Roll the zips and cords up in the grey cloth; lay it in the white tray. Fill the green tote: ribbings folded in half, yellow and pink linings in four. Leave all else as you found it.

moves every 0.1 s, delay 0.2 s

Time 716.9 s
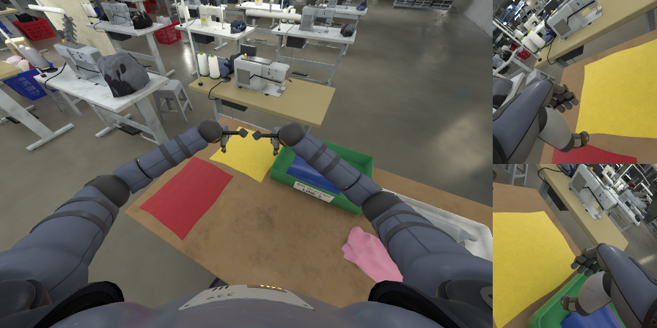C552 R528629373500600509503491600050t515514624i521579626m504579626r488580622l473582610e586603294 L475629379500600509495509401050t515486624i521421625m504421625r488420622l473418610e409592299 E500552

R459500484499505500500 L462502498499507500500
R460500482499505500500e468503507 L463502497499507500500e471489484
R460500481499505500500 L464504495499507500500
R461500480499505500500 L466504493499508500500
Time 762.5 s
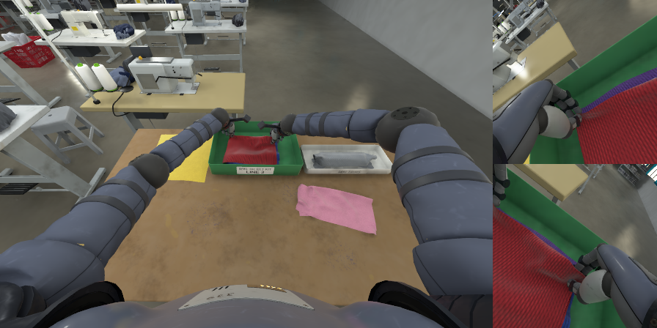C552 R534642397493600502500498600000t516543622i521556625m504553624r488550622l473552609e581556315 L483641409507600505500505400000t515455622i521442625m504444623r488445622l472443609e441585312 E500552

R500501503 L500503504
L500501502
R500500500
R500500500
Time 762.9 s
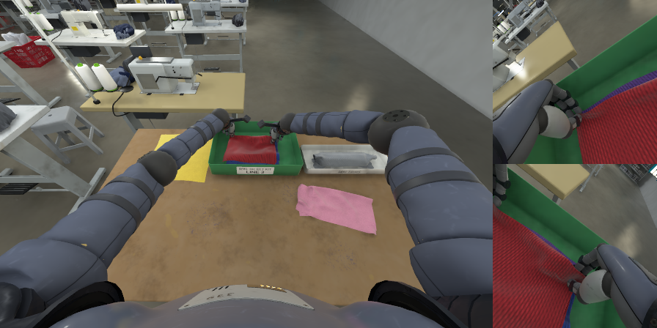C552 R534643398493600500500500600000t516543622i521556625m504553624r488550622l473552609e579558316 L483644411507600505500505400000t515455622i521442625m504444623r488445622l472443609e445584312 E500552

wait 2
R500500501 L500500500
R500499502t501507497i500493497m500499499r500503500l499503500 Lt501494498i500507498m501500500r500498500l500498500
R501499503t500497501i500499499m500504500r500507500l499508500 L500500501t500505501i500501500m500497501r500495500l500495500
R501499503t499490503i500504500m500507501l499510500 L500500501t500513503i500497501m500494502r500492500l500493500
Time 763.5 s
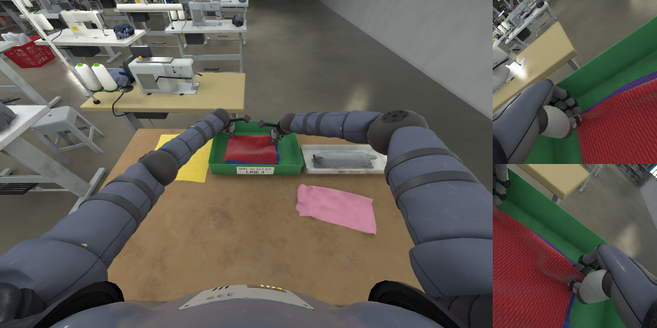C552 R534643399493600500500500600000t516543622i521556625m504553624r488550622l473552609e579558316 L483643411507600505500505400000t515455622i521442625m504444623r488445622l472443609e445584313 E500552

R501499504t499486503i500506500m500510501r500510500l500508500 Lt500515503i500495501m500494502r500493500l500493500
R500499505m500507501l500506500 Lm500496501
R500499505t500493500i500506500m500506500r500508500l500506500 Lt500507500i500496500m500497500r500496500l500496500
R501499505t500497500l500505500 L500500500t500503500
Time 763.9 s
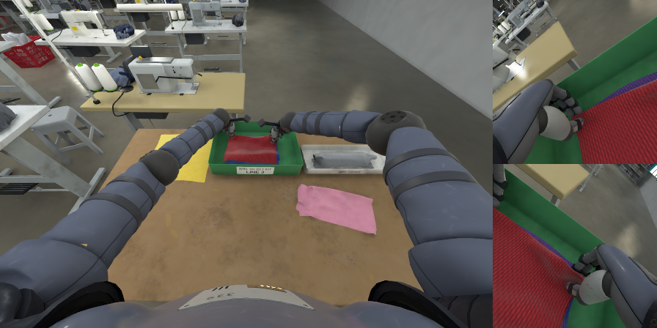C552 R534643401493600500500500600015t515532624i521562625m504562625r488561622l472563609e578559316 L483644411507600505500505400016t515469625i521438626m504437625r488437621l473435609e445583313 E500552

R501499506t500497500i500504500m500503500r500505500l500505500 L500500501t500503500i500497500m500497500r500497500l500497500
R501499507t500496500i500504500m500503500r500504500l500504500 Lt500503500i500497500m500497500r500497500l500497500
R500499507m500503500r500504500l500503500 Li500497500m500497500r500497500l500497500
R500499506t500496500i500503500m500504500r500504500l500503500 Lt500503500i500497500m500497500r500497500l500497500
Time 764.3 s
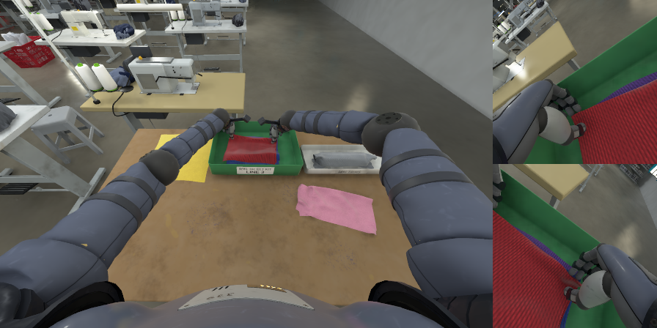C552 R534642403493600500500500600023t515528624i521566625m504566625r488566622l472568609e576560316 L483644412507600505500505400022t515472625i521435626m504435625r488434621l473432609e446583313 E500552

R500500506i500503500l500503500 L500500500i500497500m500497500l500497500
R501499507t500497500m500503500r500503500l500503500 L500499500t500503500i500497500m500497500r500497500l500497500
R502496507 L500496500r500498500
R501493507 L500494500
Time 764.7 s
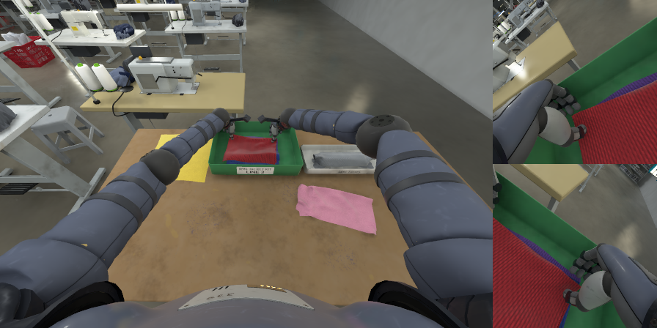C552 R535642406493600500500500600031t515524624i521570625m504570625r488571622l472572609e574562317 L483643412507600505500505400029t515475624i521431626m504431625r488431622l473428609e446583313 E500552

R500490505l500501500 L500490500
R500486503e498490503 L500486499t500501500i500499500m500499500r500499500l500499500
R501480501 L499480497
R501475498t500498500i500502500m500502500r500501500l500502500 L499474495t500503500i500498500m500498500r500498500l500497500
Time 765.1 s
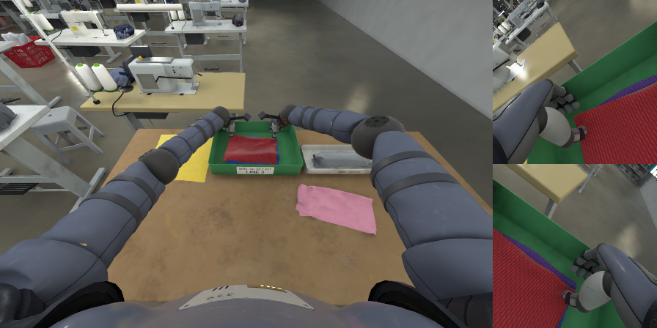C552 R535639408493600500500500600033t515523624i521571625m504571625r487572622l473574609e573560317 L484640412507600505500505400032t515477624i521430626m504430625r488429622l473427609e444582313 E500552

R503471493 L499470491t500502500m500498500r500498500l500498500
R504468488501500500500t500497500i500503500m500503500r500503500l500503500 L499468487t500503500i500497500m500497500r500497500l500497500
R505468480 L498468479e470497497
R505469473501500500500t500497500i500503500m500503500r500503500l500503500 L498469472t500503500i500497500m500497500r500497500l500497500
